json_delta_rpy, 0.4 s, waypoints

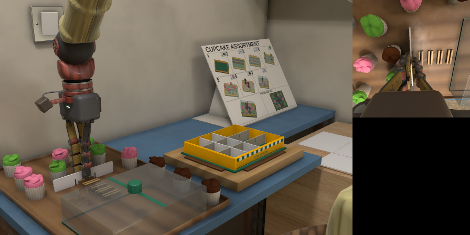R 618 -438 38, 0 0 -100, -91 41 0, 2. Camera 125 243 393, 35 -89 -28, -93 -36 0

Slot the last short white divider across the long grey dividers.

{"arm": {"position": {"x": -4.4, "y": -3.6, "z": 33.8}, "grip": 0.00}}
